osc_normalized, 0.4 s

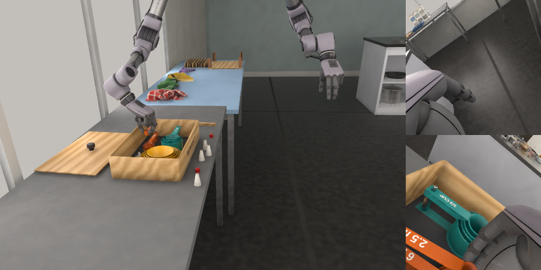R 373 -361 96, 0 0 -100, 18 98 0, 17, tips 15 28 125, 22 61 126, 5 59 125, -11 41 60, -27 39 55. L 331 400 210, 0 0 -100, -100 0 0, 96, tips 15 10 123, 26 -104 125, 5 -104 125, -11 -40 66, -27 -38 59. Base. Camera 1605 -148 573, -92 1 -38, 3 100 -4

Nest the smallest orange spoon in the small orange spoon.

[0.009, -0.002, -0.026, 0.000, 0.028, -0.027, 0.94, 0.000, 0.000, 0.000, 0.000, 0.000, 0.000, 0.000, 0.000, 0.000, 0.000, 0.000, 0.000, 0.000, 0.000, 0.000, 0.000, 0.000, 0.000, 0.000, 0.000, 0.000, -1.00, 0.000, 0.000, 0.000, 0.000, 0.000, 0.000, 0.000, 0.000, 0.000, 0.000, 0.000, 0.000, 0.000, 0.000, 0.000, 0.000, 0.000, 0.000]
